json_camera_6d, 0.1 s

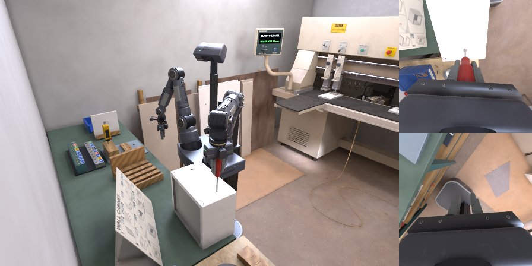R -293 30 1943, 1 90 43, 19 -43 88, 24. L 75 153 1008, 1 90 43, 92 -17 34, 27. Base. Camera 946, -1 -90 -43
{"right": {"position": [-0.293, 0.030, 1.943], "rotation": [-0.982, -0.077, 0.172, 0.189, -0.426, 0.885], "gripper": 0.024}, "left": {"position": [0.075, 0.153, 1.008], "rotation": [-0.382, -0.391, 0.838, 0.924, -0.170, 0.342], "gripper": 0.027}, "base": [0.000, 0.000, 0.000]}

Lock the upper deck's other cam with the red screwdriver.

{"right": {"position": [-0.293, 0.030, 1.943], "rotation": [-0.982, -0.078, 0.172, 0.188, -0.425, 0.885], "gripper": 0.024}, "left": {"position": [0.071, 0.134, 1.006], "rotation": [-0.499, -0.366, 0.786, 0.866, -0.222, 0.447], "gripper": 0.000}, "base": [0.000, 0.000, 0.000]}
